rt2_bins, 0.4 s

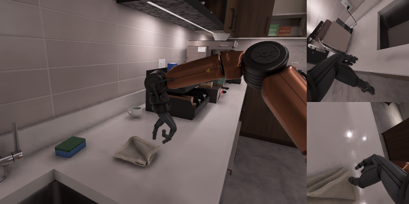R 219 -623 58, 40 -10 -91, -88 21 -42, 15, tips 13 20 104, 13 59 105, 5 37 62, -8 34 56. L 537 51 121, 0 0 -100, -100 0 0, 81, tips 13 10 103, 18 -89 104, 3 -89 105, -11 -90 102. Camera 417 -61 372, -28 -92 -28, -96 28 3

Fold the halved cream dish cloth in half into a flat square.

0 131 129 110 127 125 125 207 128 128 128 128 128 128 128 128 128 128 128 128 128 128 128 128 128 128 0 128 128 128 128 128 128 128 128 128 128 128 128
